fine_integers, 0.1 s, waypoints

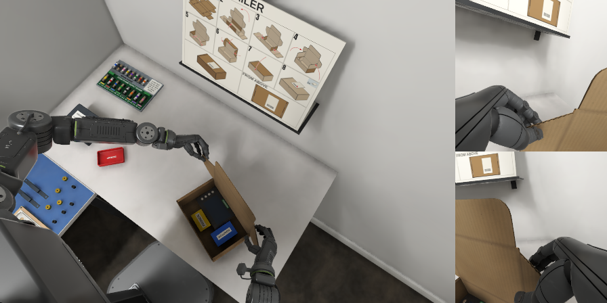R 446 -138 187, 9 72 -69, 100 -8 4, 30, tips 12 18 105, 18 61 106, 3 61 105, -11 61 102, -23 63 92. L 507 142 192, 0 -82 -57, -100 1 -2, 0, tips 14 -34 104, 20 -43 105, 4 -44 105, -10 -44 103, -23 -40 92. Base. Camera 321 -158 1112, 26 27 -93, 72 -70 0
44638,-13776,18731,-18202,-17120,-8246,3021,1248,1823,10451,1822,6110,10565,316,6097,10539,-1099,6081,10236,-2326,6301,9161,50713,14202,19215,16335,-16573,8681,0,1353,-3355,10434,1990,-4331,10494,401,-4396,10497,-997,-4392,10257,-2313,-4030,9212,0,0,0

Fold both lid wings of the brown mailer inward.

46833,-18694,18731,-17305,-20048,-6379,2357,1251,2206,10401,1779,5679,10515,316,5851,10540,-1056,5693,10235,-2324,5914,9161,51005,14213,19205,16346,-16491,8596,73,1611,-5833,9137,1618,-3039,9891,411,-3753,10171,-929,-3812,9995,-2320,-4111,9210,18,59,-3
